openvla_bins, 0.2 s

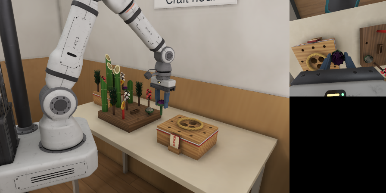R 77 34 955, -2 95 32, -68 -25 69, 41. Base. Camera 507, 1 -95 -31

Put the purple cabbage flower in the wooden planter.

154 134 100 128 123 127 91 128 128 128
